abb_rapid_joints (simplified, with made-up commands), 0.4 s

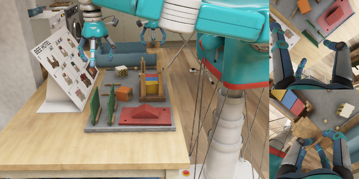R joints 106 57 -81 124 -71 82 4, 346 -140 195, 1 -2 -100, -12 -99 2, 2, tips 0 -8 122, 36 0 123, 0 7 123, -36 0 123. L joints 102 37 -75 56 -79 99 -146, 583 167 244, 0 0 -100, -99 11 0, 68, tips 0 41 123, 95 0 110, 0 -41 123, -96 0 109. Torso joints 390. Base. Camera 514 966 515, -6 -89 -45, -100 9 -4
T_ROB_R: MoveAbsJ [105.8,56.5,-81.1,123.9,-71.3,82.3,4.5], v10, fine, tool0;
T_ROB_R: g_MoveTo 2.0;
T_ROB_R: Set_thumb [0.0,-8.2,122.4];
T_ROB_R: Set_index [35.7,0.0,122.5];
T_ROB_R: Set_middle [0.0,7.2,123.2];
T_ROB_R: Set_ring [-35.8,0.0,122.5];
T_ROB_L: MoveAbsJ [101.8,37.2,-74.8,55.9,-79.2,99.2,-145.7], v10, fine, tool0;
T_ROB_L: g_MoveTo 68.3;
T_ROB_L: Set_thumb [0.0,40.8,123.2];
T_ROB_L: Set_index [94.9,0.0,109.8];
T_ROB_L: Set_middle [0.0,-40.9,123.4];
T_ROB_L: Set_ring [-96.1,0.0,108.7];
Set_torso [390.2];
Set_base [0.0,0.0,0.0];

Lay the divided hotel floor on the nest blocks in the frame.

T_ROB_R: MoveAbsJ [110.5,33.9,-82.3,103.5,-70.3,84.0,7.0], v300, fine, tool0;
T_ROB_R: g_MoveTo 0.0;
T_ROB_R: Set_thumb [0.0,8.6,111.4];
T_ROB_R: Set_index [8.9,0.0,112.9];
T_ROB_R: Set_middle [0.0,-18.0,104.0];
T_ROB_R: Set_ring [-9.1,0.0,112.9];
T_ROB_L: MoveAbsJ [102.0,37.2,-74.8,55.8,-79.2,99.3,-145.8], v10, fine, tool0;
T_ROB_L: g_MoveTo 68.6;
T_ROB_L: Set_thumb [0.0,40.6,123.2];
T_ROB_L: Set_index [96.3,0.0,108.5];
T_ROB_L: Set_middle [0.0,-41.9,123.4];
T_ROB_L: Set_ring [-96.1,0.0,109.0];
Set_torso [389.2];
